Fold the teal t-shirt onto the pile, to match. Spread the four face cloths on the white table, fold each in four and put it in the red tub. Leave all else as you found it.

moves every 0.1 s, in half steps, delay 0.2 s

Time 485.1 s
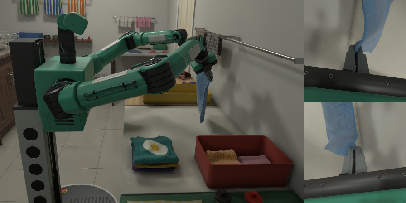C520 R575583552547580538584447508003e505555450 L569583605553580473416553491002e463554672

hold
hold
R497512497 L496512499500500500500
R495528495498500501500e502508499 L494528500500498502500
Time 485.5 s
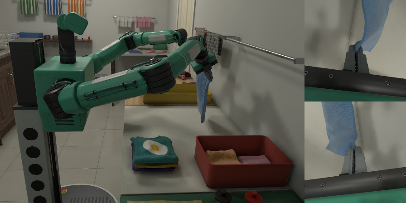C520 R575583552547580538584447508003e505555450 L569583605553580473416553491002e463554672

R489542493497500503500e503510497 L489542501501498502500
R481546493497500503500 L484548500501500502500
R465550493497500503500 L466550495501500504500
R448546493499500504500 L450548493
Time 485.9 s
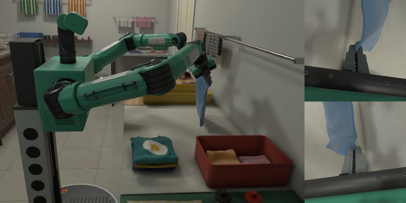C520 R573592551545581536585448509003e506556449 L567592605552581474415552491002e462557674

R440544493499500504500 L440544493499500504500
R440542493499500504500 L438542492e476510523
R440542493499500506500 L440542493499500504500
R440540491 L440540493501500504500
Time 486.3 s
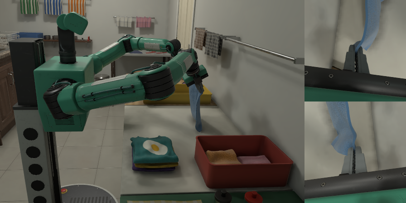C520 R562602550544583536586451509003e505559444 L556602604550583474414549490002e457560679

R438542492500500506500 L438540492500502506500
R438542492500500506500 L440540493499502506500
R442542491499500506500 L442542493499500506500
R442544493499498506500e498510491 L442544491500500506500
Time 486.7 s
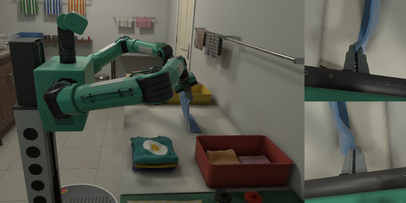C520 R549611548541584535588454509003e504561439 L543611603547584473412546490002e451563684

R446546494498498508500e500510492 L446546492500500508500e487510509
R446546492500500508500 L446548492500500508500
R446548492500500508500 L448548493500500508500
R446550492500500508500 L446548492498500508500
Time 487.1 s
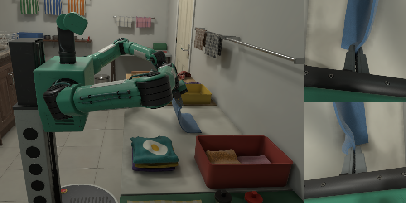C520 R538621547536586535590458510003e503564437 L532621602543586473410542490002e447566687

R448550493498500508500 L446548494499500506500
R446548494498500508500 L446548494500500506500
R444548494498500508500e504518499 L446548492500500508500e492512508
R446546492500500508500e504518501 L446546492500502508500
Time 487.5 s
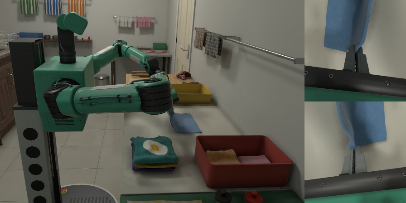C520 R526632546532588534592463510003e504568436 L520632600539588473408538490002e444570690

R444546492500500508500e504522499 L444546492500502508500
R444546492500500508500e505526503 L444546494498500508500
R444544494498498508500e507524506 L442544493498500508500
R440540493498498508500e507524506 L442540493500500508500
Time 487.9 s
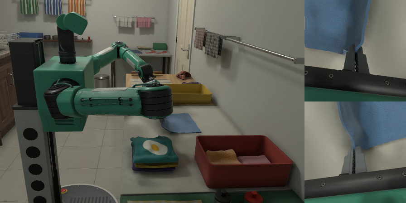C520 R515642545527590534594468510003e505572436 L509642599534590472406532490002e441574691

R440534493500500508500e505522503 L442534493499500510500
R444528492500500508500e504518501 L444526492499500510500
R454520494500500506500 L452518492500500508500
R466512495499500506500 L464512495
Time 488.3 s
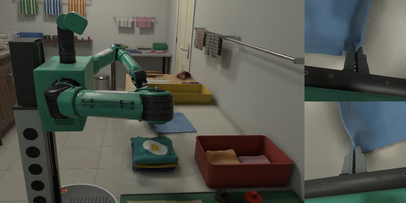C520 R503650543522592533596474510003e506577437 L497650598528592472404526489002e439577693

R480506497 L480506497500500502500
R492500498 L492502498500500502500
hold
hold
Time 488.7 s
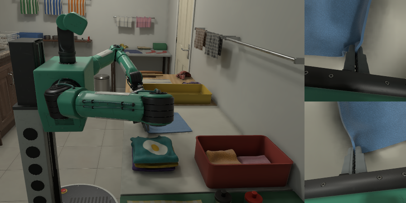C520 R498651543519592533597476510003e507578437 L492652597526592471404524489002e438578694

hold
L494490500502500500500
L487484501503500503500
L482482499505500505500
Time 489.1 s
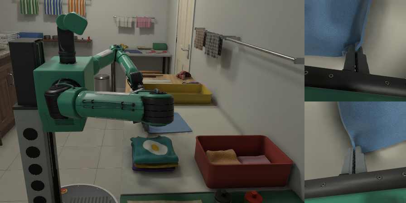C520 R498651543519592533597476510003e507578437 L492651597526592472403524489002e438578694

L476484498504498507500
L472492497504498509500
L470500496503500513500
L474506497503500513500
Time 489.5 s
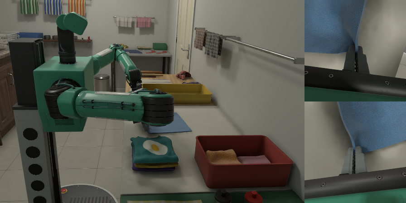C520 R498651543519592533597476510003e507578437 L487648597522594475403519489002e437576694

L480508497501500511500
L488504497
L494500499
hold
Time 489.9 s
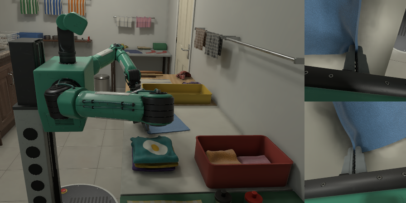C520 R498651543519592533597476510003e507578437 L483650597515596476401512489002e439576693

hold
R498500500500500500517 L499498498500500500517
hold
hold
